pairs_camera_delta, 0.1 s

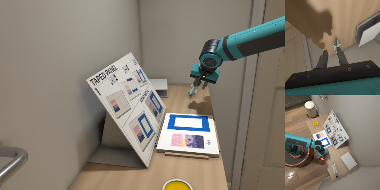R 268 -46 963, 2 48 88, -93 -31 19, 30. Camera 409, -6 -93 -36

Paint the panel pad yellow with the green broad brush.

position x=+6 y=-29 z=+74 rotation rx=+3.3 ry=+5.1 rz=-4.2
